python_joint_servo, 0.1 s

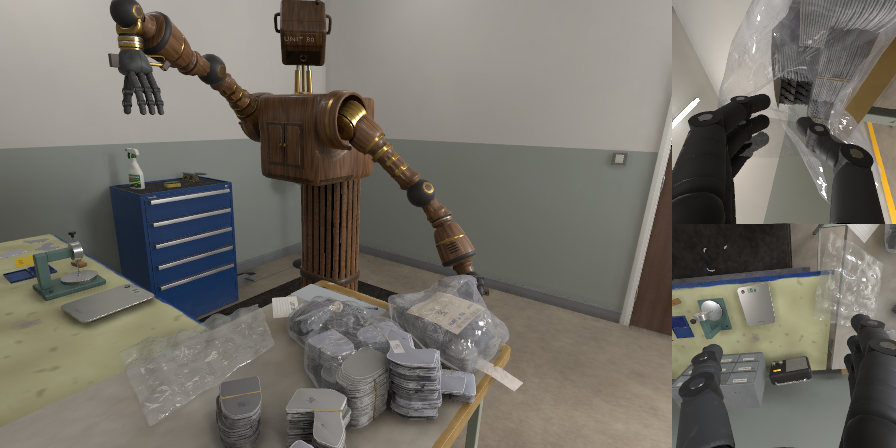R joints 113 -19 1 8 -113 -69, 687 7 563, -1 0 -100, 1 100 0, 126, tips 0 -75 145, 23 74 147, 0 74 147, -23 74 147. L joints -31 43 31 44 82 30, 193 780 66, 92 34 19, 18 7 -98, 27, tips 0 22 145, 23 -22 147, 0 -23 147, -23 -23 147. Torso joints 924. Camera 1193 1117 547, -74 -61 -26, -64 77 1
right.servo_j([1.964, -0.330, 0.025, 0.143, -1.968, -1.200])
right.gripper.move(0.126)
right.move_thumb(0.000, -0.075, 0.145)
right.move_index(0.023, 0.074, 0.147)
right.move_middle(0.000, 0.074, 0.147)
right.move_ring(-0.023, 0.074, 0.147)
left.servo_j([-0.546, 0.752, 0.544, 0.768, 1.427, 0.531])
left.gripper.move(0.027)
left.move_thumb(0.000, 0.022, 0.145)
left.move_index(0.023, -0.022, 0.147)
left.move_middle(0.000, -0.023, 0.147)
left.move_ring(-0.023, -0.023, 0.147)
torso.move(0.924)

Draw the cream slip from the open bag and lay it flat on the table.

right.servo_j([1.960, -0.330, 0.032, 0.142, -1.971, -1.199])
left.servo_j([-0.537, 0.766, 0.564, 0.784, 1.419, 0.520])
left.move_thumb(0.000, 0.021, 0.145)
left.move_ring(-0.023, -0.022, 0.147)
